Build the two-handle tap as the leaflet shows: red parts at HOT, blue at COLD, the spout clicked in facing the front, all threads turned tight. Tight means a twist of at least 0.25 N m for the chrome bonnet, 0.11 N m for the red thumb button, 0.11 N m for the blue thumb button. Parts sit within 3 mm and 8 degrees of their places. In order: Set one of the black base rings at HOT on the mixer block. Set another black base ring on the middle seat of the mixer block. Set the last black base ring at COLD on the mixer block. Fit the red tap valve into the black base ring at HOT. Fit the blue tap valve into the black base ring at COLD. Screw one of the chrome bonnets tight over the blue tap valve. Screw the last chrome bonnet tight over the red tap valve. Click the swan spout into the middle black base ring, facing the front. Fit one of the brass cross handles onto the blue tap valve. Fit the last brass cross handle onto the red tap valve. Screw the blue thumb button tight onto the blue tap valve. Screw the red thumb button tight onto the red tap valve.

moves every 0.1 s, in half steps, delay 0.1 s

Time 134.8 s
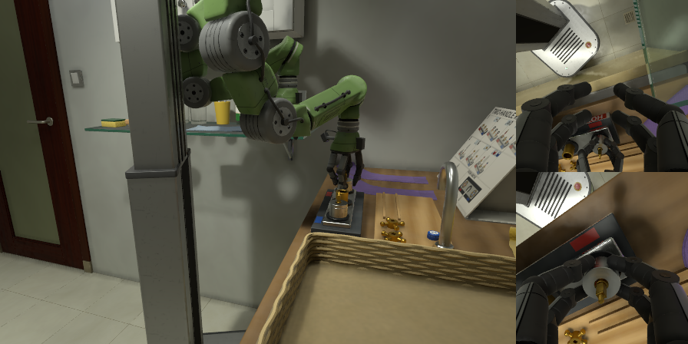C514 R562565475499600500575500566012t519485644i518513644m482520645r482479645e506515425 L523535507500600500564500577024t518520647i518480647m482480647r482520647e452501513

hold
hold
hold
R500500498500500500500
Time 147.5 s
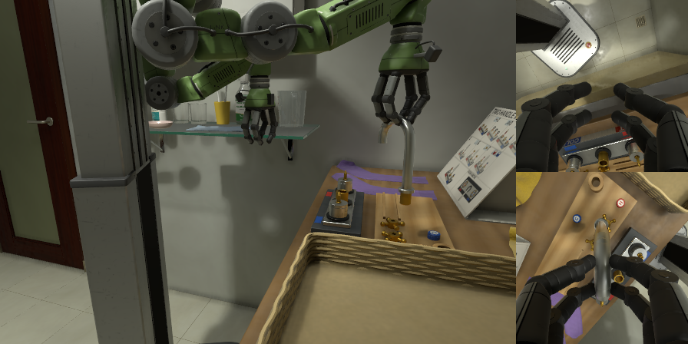C514 R573514426501600500406501465012t519487645i518515646m482515646r482486646e503474405 L501535492500600500564500577024t518520647i518480647m482480647r482520647e430501497

R424504599500410502500e462518525 Le500496500
R423504593500416502500e463514521 Le498496500
R422500585502426502500e464510516 Le498496500
R422492563502442500500e463500507
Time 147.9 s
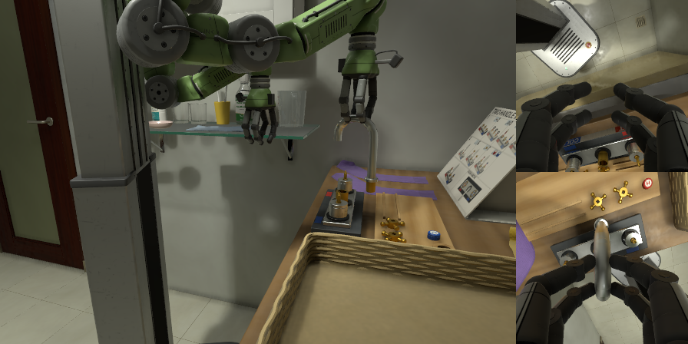C514 R557515446500600500445500416012t519487645i518515646m482515646r482486646e495478410 L501535491500600500564500577024t518520647i518480647m482480647r482520647e430500497

R428490539500460500500e463500498
R449504519500478502500e475512496 Le500498500
R471520507
R488516502
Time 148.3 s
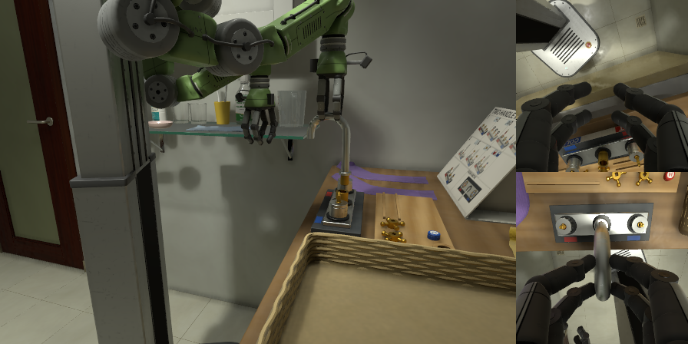C514 R545515454500600500468500405012t519487645i518515646m482515646r482486646e488480411 L501535492500600500564500577024t518520647i518480647m482480647r482520647e429500497

R496506501
hold
hold
hold
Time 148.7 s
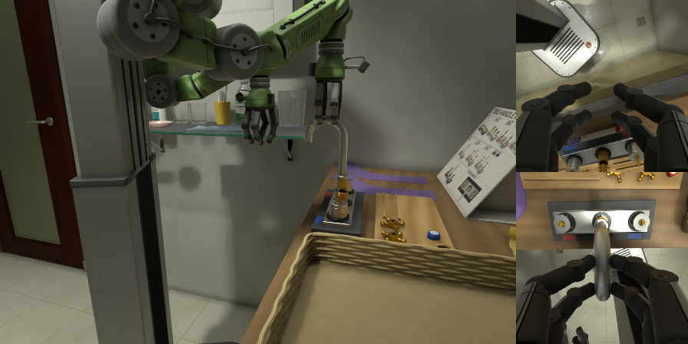C514 R544517454500600500468500405012t519487645i518515646m482515646r482486646e487482410 L501535492500600500564500577024t518520647i518480647m482480647r482520647e429500497

hold
R500500498
R500506498
R500510498
